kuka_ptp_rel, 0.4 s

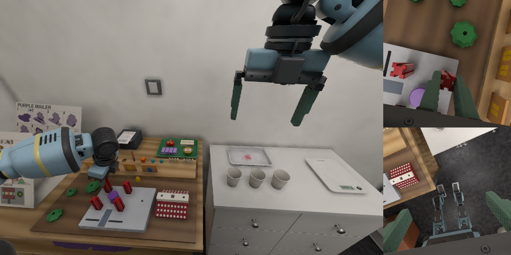R joints 127 18 -72 85 -69 115 -105, 426 -73 441, 0 0 -100, 0 -100 0, 110. L joints 90 67 -85 109 68 -99 142, 418 431 105, -5 35 -94, 99 16 1, 19. Torso joints 487. Base. Camera 141 19 580, 82 18 -54, 21 -98 0

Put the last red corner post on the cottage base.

L: PTP_REL {A1 -1.39, A2 -0.25, A3 -0.47, A4 -0.59, A5 -1.08, A6 1.52, A7 0.20}
L: GRIP(11.3)
